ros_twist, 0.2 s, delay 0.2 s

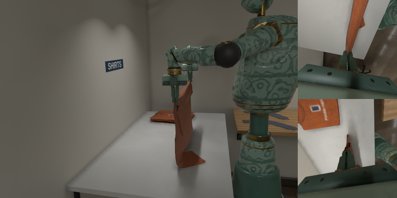R 422 -329 378, -1 0 -100, -100 0 1, 4. L 420 312 377, -1 0 -100, -100 0 1, 4. Base. Camera 227 1394 623, 28 -94 -21, -96 -28 -5

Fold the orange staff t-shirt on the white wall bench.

right_twist: {linear: {x: 0.065, y: -0.003, z: -0.061}, angular: {x: 0.00, y: 0.00, z: 0.00}}
right_gripper: {position: 0.001}
left_twist: {linear: {x: 0.068, y: -0.003, z: -0.061}, angular: {x: 0.00, y: 0.00, z: 0.00}}
left_gripper: {position: 0.001}
cmd_vel: {linear: {x: 0.000, y: 0.000}, angular: {z: 0.00}}
